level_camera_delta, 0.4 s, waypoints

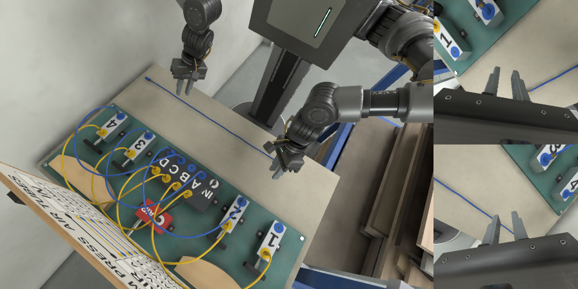R -82 630 504, -27 94 -21, -89 -32 -31, 24. L 237 661 213, -15 93 -32, -6 32 95, 24. Base. Camera 768, 6 91 42, 100 -7 0

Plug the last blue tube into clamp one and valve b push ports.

R423531585545473513500 L552516535505529456500 B500500500
